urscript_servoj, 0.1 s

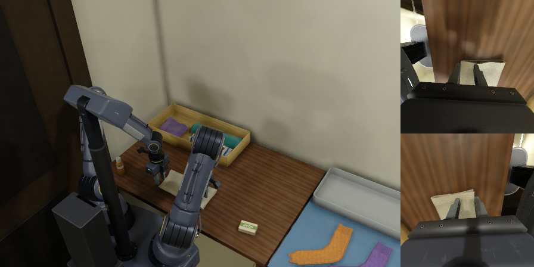R joints -25 31 -4 122 -26 36 -44, 354 -89 50, 0 3 -100, -100 3 0, 34. L joints 3 29 20 126 -46 43 -36, 350 140 47, 0 0 -100, 100 0 0, 30. Torso joints 493. Base. Camera -607 -828 1376, 62 47 -63, 57 -82 -5
servoj([-0.4351, 0.5432, -0.0669, 2.1357, -0.4619, 0.6313, -0.7654]) # right
rq_move(177) # right
servoj([0.0474, 0.5026, 0.3523, 2.1917, -0.7944, 0.7443, -0.6331]) # left
rq_move(186) # left
set_torso([0.493])
set_base([0.000, 0.000, 0.0000])

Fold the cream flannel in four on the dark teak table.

servoj([-0.4502, 0.5068, -0.0656, 2.1342, -0.4398, 0.6701, -0.7347]) # right
rq_move(149) # right
servoj([0.0623, 0.4557, 0.3815, 2.1863, -0.7431, 0.7866, -0.6786]) # left
rq_move(116) # left
set_base([0.000, 0.000, 0.0001])
